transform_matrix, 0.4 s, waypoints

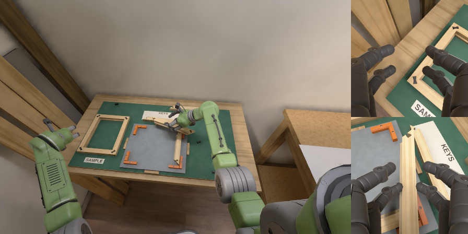R 643 -76 96, 40 62 -67, 84 -55 0, 39, tips 18 -27 146, 18 27 147, -18 17 147, -18 -18 147. L 610 424 145, 67 29 -68, 40 -92 0, 44, tips 18 30 146, 18 -30 147, -18 -30 147, -18 30 147. Base. Head -10 49. Camera 110 -13 767, 64 -11 -76, -17 -99 0
right matrix: 0.368 0.837 0.405 0.643 0.563 -0.547 0.620 -0.076 0.740 0.000 -0.672 0.096; gripper: 0.039; thumb: 0.018 -0.027 0.146; index: 0.018 0.027 0.147; middle: -0.018 0.017 0.147; ring: -0.018 -0.018 0.147
left matrix: 0.625 0.396 0.673 0.610 0.267 -0.918 0.292 0.424 0.733 -0.003 -0.680 0.145; gripper: 0.044; thumb: 0.018 0.030 0.146; index: 0.018 -0.030 0.147; middle: -0.018 -0.030 0.147; ring: -0.018 0.030 0.147
base: 0.000 0.000 0.000
head: -0.167 0.861

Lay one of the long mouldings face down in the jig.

right matrix: 0.185 0.962 0.200 0.651 0.644 -0.272 0.715 -0.007 0.742 -0.003 -0.670 0.087; thumb: 0.018 -0.028 0.147; index: 0.018 0.028 0.147; middle: -0.018 0.005 0.143; ring: -0.018 -0.006 0.143
left matrix: 0.625 0.395 0.673 0.610 0.267 -0.918 0.291 0.425 0.733 -0.002 -0.680 0.144; thumb: 0.018 0.031 0.146
